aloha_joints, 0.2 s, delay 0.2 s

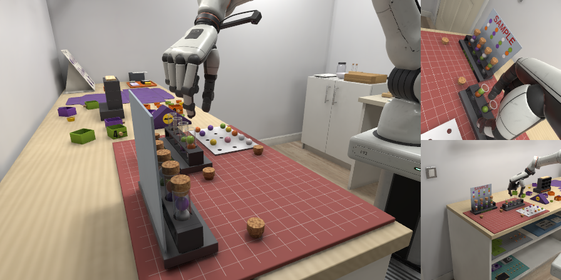R joints 31 26 80 20 67 -93, 687 -224 136, 3 1 -100, 89 45 3, 27, tips 21 33 177, 21 100 178, 9 62 102, -14 57 91, -30 56 82. Torso joints 427. Camera 1007 302 277, -52 -78 -35, -83 56 -2
[0.538, 0.446, 1.403, 0.351, 1.173, -1.617, 0.20, 0.021, 0.033, 0.177, 0.021, 0.100, 0.178, 0.009, 0.062, 0.102, -0.014, 0.057, 0.091, -0.030, 0.056, 0.082, 0.427]

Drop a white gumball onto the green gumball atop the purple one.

[0.602, 0.245, 1.764, 0.460, 1.077, -1.762, 0.19, 0.022, 0.033, 0.177, 0.021, 0.100, 0.178, 0.009, 0.062, 0.104, -0.014, 0.057, 0.094, -0.030, 0.055, 0.084, 0.427]
